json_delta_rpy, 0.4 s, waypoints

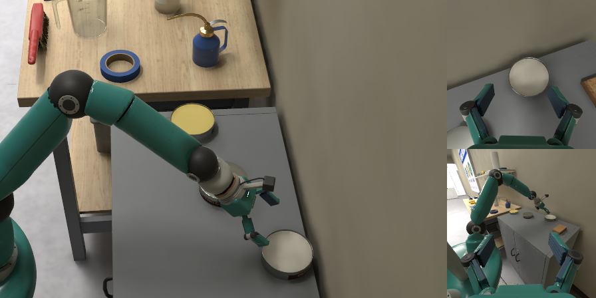R 381 -57 289, -12 99 -9, 99 12 -2, 96. L 542 570 97, 60 35 -72, 40 -91 -10, 96. Camera 961 -238 1349, -38 55 -75, 78 62 6

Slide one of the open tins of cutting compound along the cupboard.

{"right": {"position": {"x": -0.1, "y": 0.2, "z": 0.0}, "rotation": {"roll": 0.0, "pitch": 0.0, "yaw": 0.1}}, "left": {"position": {"x": 46.4, "y": 6.2, "z": -26.0}, "rotation": {"roll": -8.4, "pitch": 6.0, "yaw": 6.9}}}
